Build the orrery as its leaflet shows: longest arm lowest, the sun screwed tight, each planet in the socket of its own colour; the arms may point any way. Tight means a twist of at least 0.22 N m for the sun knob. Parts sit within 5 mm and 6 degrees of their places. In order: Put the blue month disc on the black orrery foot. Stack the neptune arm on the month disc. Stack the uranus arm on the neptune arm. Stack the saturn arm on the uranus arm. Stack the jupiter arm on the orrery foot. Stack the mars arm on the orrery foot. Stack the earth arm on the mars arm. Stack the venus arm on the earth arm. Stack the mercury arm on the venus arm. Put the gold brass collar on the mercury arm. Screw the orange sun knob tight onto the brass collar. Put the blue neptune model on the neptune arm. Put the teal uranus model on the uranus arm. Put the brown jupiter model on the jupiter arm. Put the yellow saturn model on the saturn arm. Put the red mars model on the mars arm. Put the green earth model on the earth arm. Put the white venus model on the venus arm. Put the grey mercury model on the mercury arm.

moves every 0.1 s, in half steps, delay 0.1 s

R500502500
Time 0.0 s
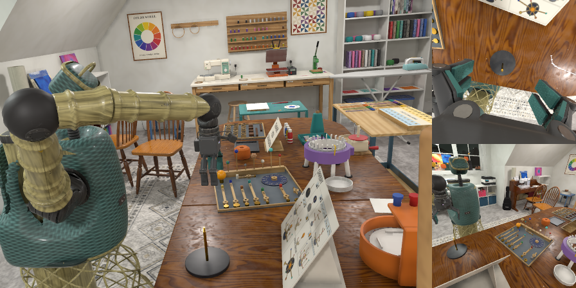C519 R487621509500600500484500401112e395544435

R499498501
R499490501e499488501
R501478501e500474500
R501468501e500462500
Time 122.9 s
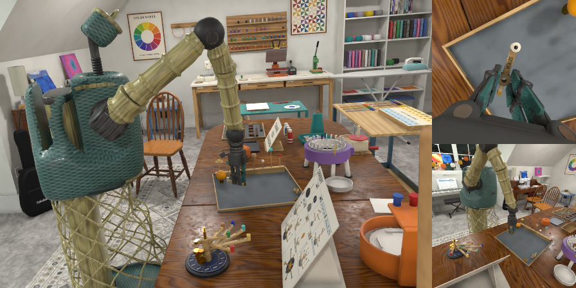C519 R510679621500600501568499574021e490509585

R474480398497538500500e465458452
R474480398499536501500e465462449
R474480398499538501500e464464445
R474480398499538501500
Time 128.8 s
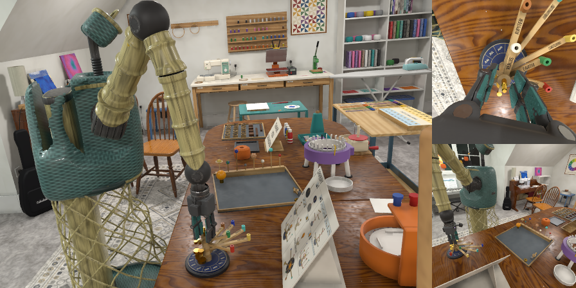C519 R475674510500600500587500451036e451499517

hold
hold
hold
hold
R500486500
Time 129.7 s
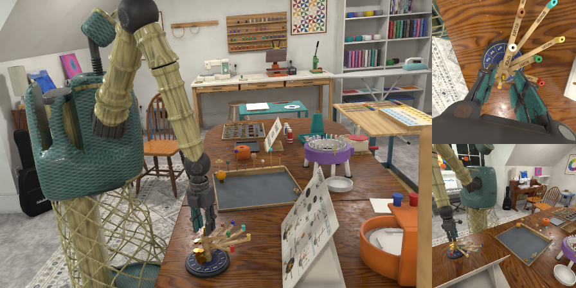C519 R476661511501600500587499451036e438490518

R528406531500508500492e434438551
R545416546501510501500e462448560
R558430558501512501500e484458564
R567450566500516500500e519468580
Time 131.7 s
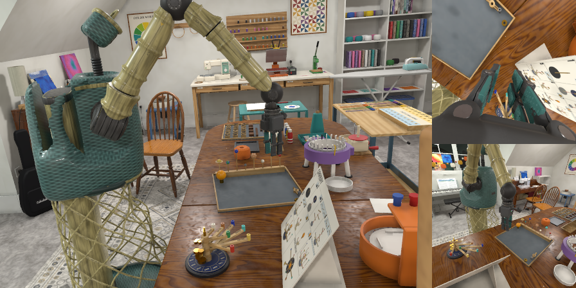C519 R552628587499600499541500409028e466486591

R576490577501518499500
R576490577501520499500e531532550
R577496579501520499500
R576510577501518499500
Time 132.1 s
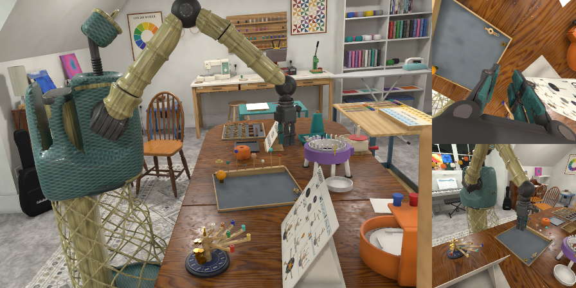C519 R568626604500600500527500404028e474493603

R574528573501516499500
R565552565500516497500
R555576553500514497500
R538594538501508499500
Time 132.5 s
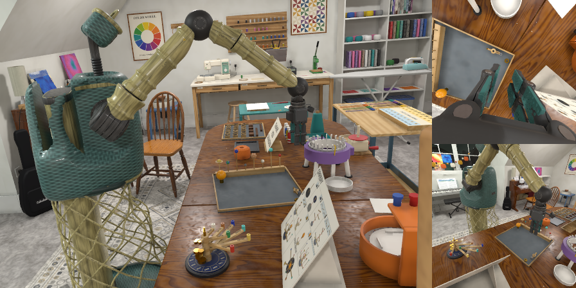C519 R583636619500600499516499401028e485508614

R524604522501506499500
R512610508
R504612504
R500614500
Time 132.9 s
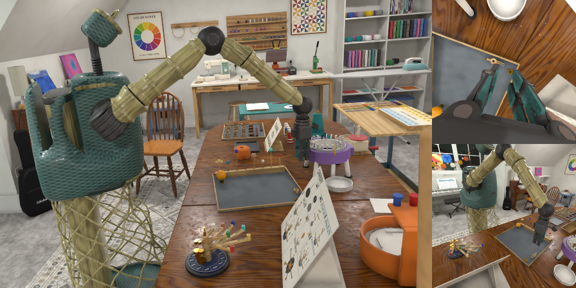C519 R586658622500600500513500401028e495523617

R500612497
R498604496
R498590496
R499562499
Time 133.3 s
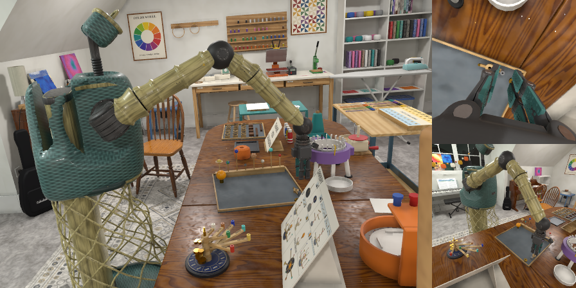C519 R586681622500600500513500401028e502537617

R497536500e507520507
R499514499
hold
R500502500
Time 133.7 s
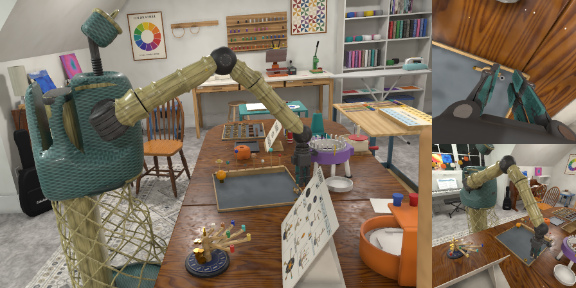C519 R586685622500600500513500401028e503540617

hold
hold
hold
hold
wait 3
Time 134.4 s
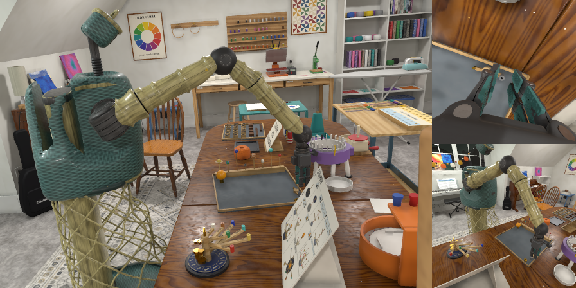C519 R586685622500600500513500401028e503540618

hold
R497514500
R497528500
R497536500
R500538500
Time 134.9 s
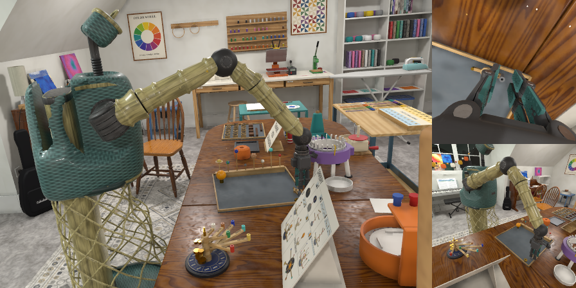C519 R586691622500600500513500401028e504543618

R500532500500500500500
R497526500
hold
hold
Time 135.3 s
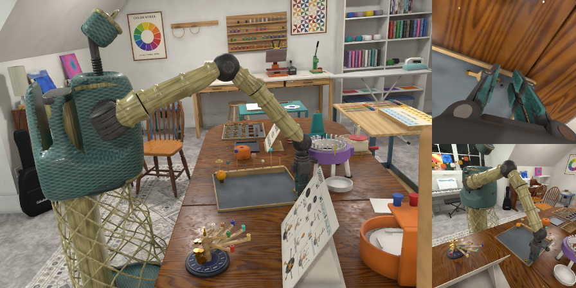C519 R586695622500600500513500401028e506547618

R500502500
R500502500500500500472
hold
hold
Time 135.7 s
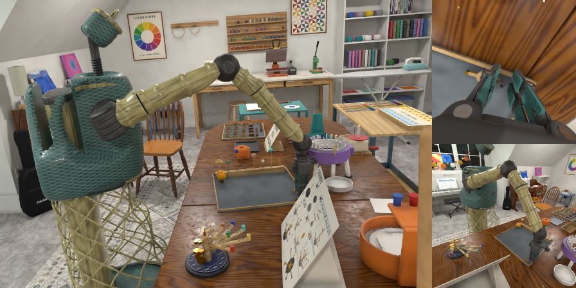C519 R586695622500600500513500401013e506547617

hold
hold
hold
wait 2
R489502501
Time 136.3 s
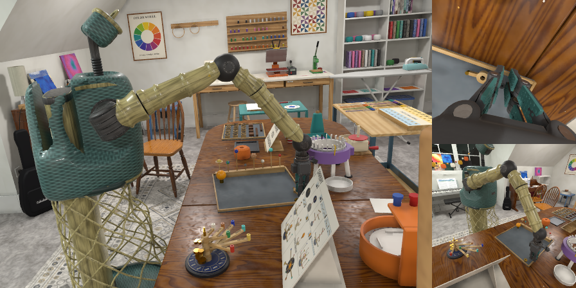C519 R586695622500600500513500401013e506547617

R480502498
R477500498
R483500498500500500515
R490502499
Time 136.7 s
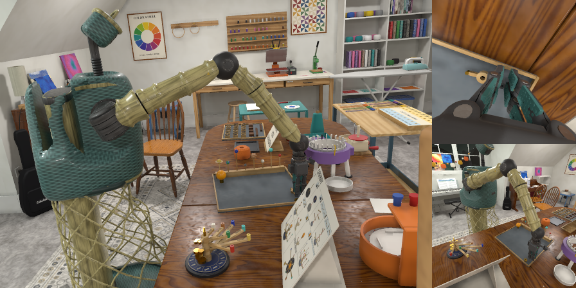C519 R581695621500600500513500401016e505544617

R497502500
hold
hold
hold
R500490500
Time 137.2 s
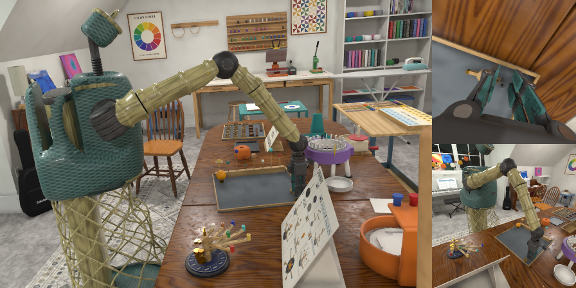C519 R581695621500600500513500401028e505544617

R499476501500498500510
R499466501500494500500
R497464503500486500500
R496474507500470500500
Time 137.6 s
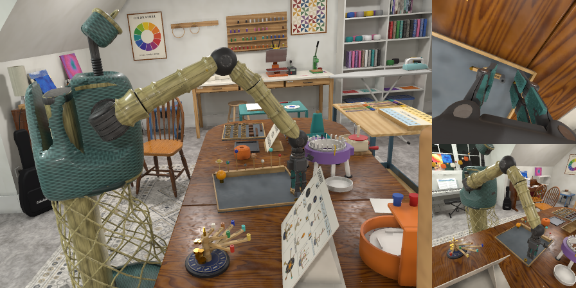C519 R581688622500600500518500402038e503539616

R495490509500456500500
R493498510499446501500
R492500515499438501500
R492498515500436500500
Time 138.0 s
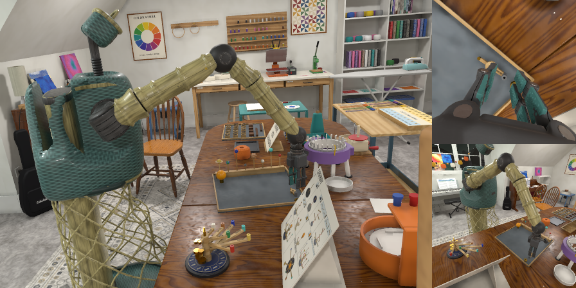C519 R580686624500600500555500416038e503537612

R492498515500436500500
R492500515500436500500
R492500515500438500500
R492500515500438500500
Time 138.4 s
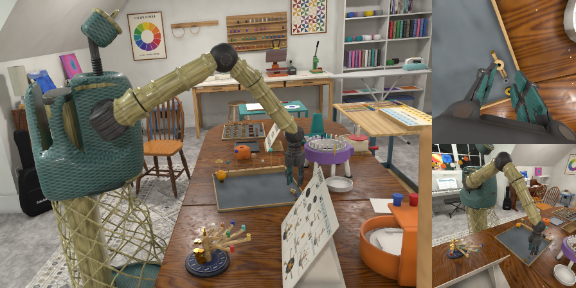C519 R578686627500600500587500452038e504536606

R492498515500436500500
R494498513500438500500
R494500513500442500500e502496480
R493504510500454500500
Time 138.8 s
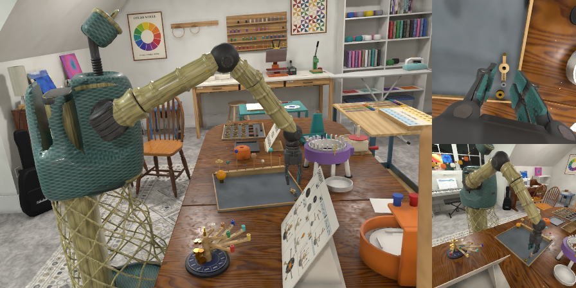C519 R576685630500600500600500501038e504536600

R495508509500466500500
R496514504500482500500
R499518501500494500500
hold
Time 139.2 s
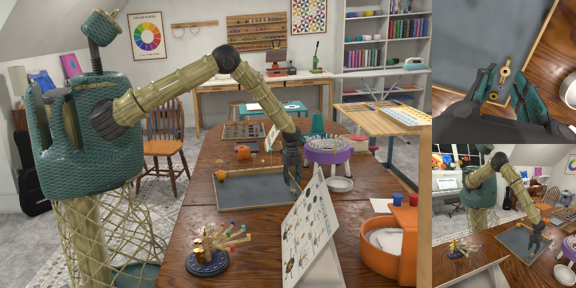C519 R576688631500600500599500513038e505538599

hold
R499500501500500500500
hold
hold
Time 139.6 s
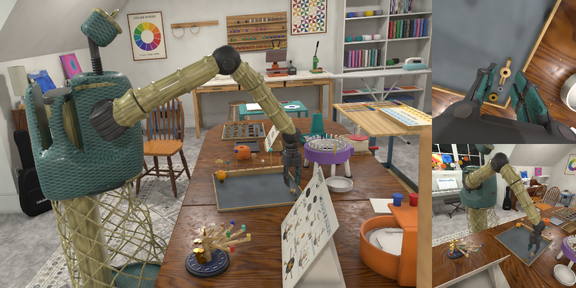C519 R576688631500600500599500513038e506538599

hold
R503514500
R504528501500502500500
R504538501
R501540501
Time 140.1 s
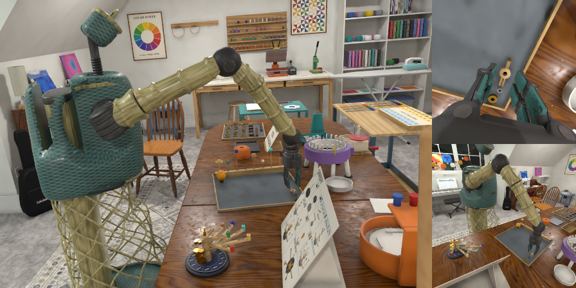C519 R576692631500600500599500512038e507542600

R499534501
R500524500
R500514500
R500506500
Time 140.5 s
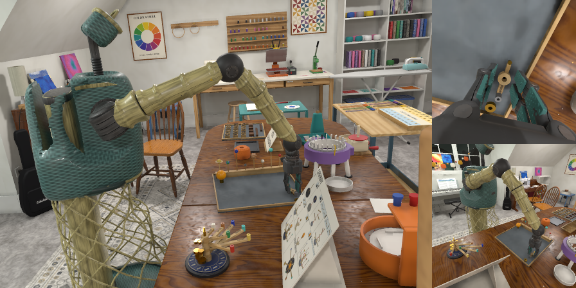C519 R576698631500600500599500512038e509546601

hold
R499500501500502500462
hold
R500502500
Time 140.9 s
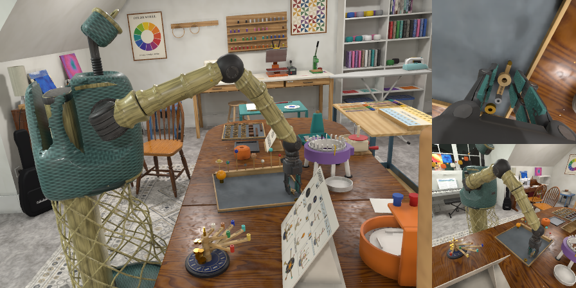C519 R576698631500600500599500511021e508546601

hold
hold
hold
R500488500
R499470499
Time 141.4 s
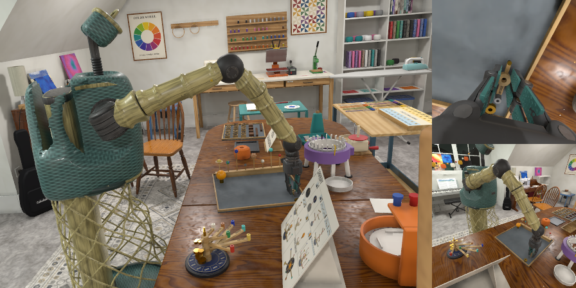C519 R577696631500600500599500511021e508546600

R496438496500498500500
R488416489
R479404478500498500500
R466406466500496500500
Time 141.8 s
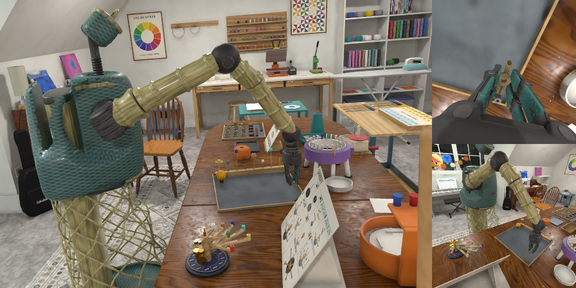C519 R573678628501600500599499513021e503531596

R454416450500492503500
R443432437500492503500
R436452428499492501500
R430466422499490501500
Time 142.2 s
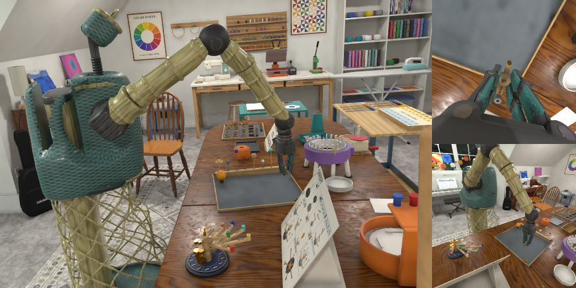C519 R563665616501600500598499518021e493514585

R426478418499488501500
R424486417499488501500
R424488417499490501500
R426488418500490503500
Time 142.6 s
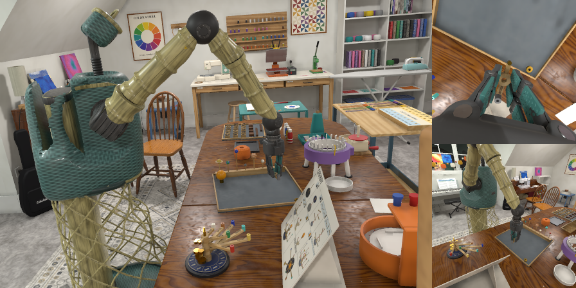C519 R547661598501600500596499527021e484504571

R426486418499488501500
R426488418499488501500
R426488418499490501500
R426488418499490501500
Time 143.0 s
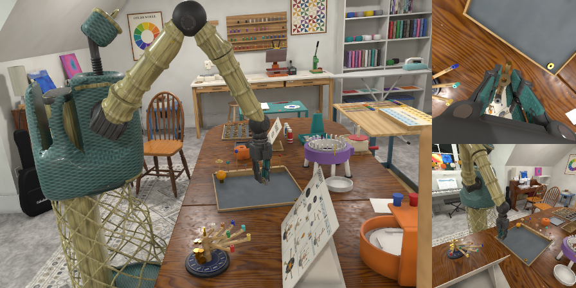C519 R531657580501600501594499535021e474496557

R424486417499490501500e441468446
R426486418499490501500
R426486418499488501500
R426488418499488501500
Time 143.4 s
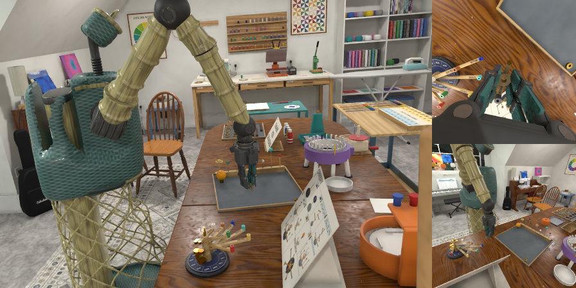C519 R515654563501600501591499542021e461490544

R424488417499490501500
R426488418499490501500
R426488418497490500500
R424488417496490502500
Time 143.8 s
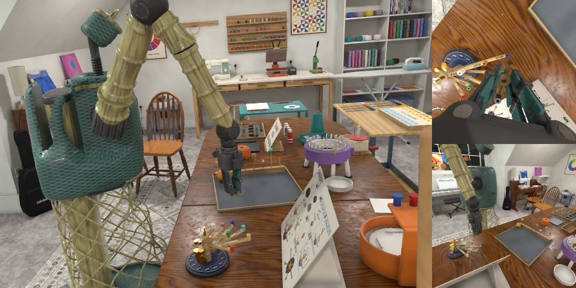C519 R499651545501600501587499549021e445486530

R426486418497488503500e420480462
R427488420499488501500e433476485
R433500425499490501500e453480498
R445514436499492501500e479490500
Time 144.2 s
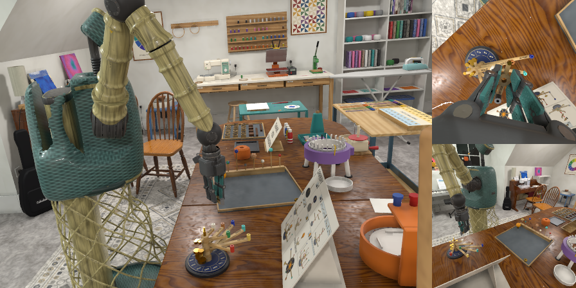C519 R481649526501600501582499557021e431483524

R461538454e514508499
R477554471497496500500e541520497
R490550488
R496532496499500501500
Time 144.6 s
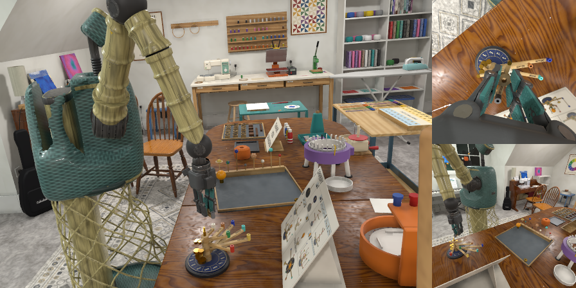C519 R477658521500600500581500559021e437487523

R497514500
hold
hold
hold
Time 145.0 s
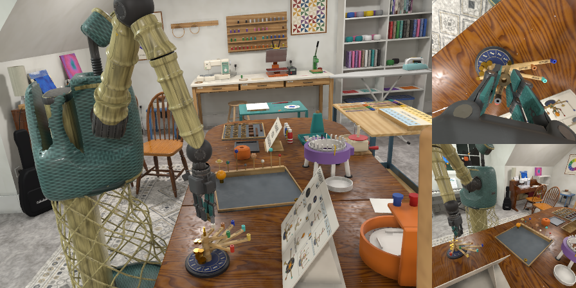C519 R477659521500600500581500559021e440488523

hold
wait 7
R500502503
hold
hold
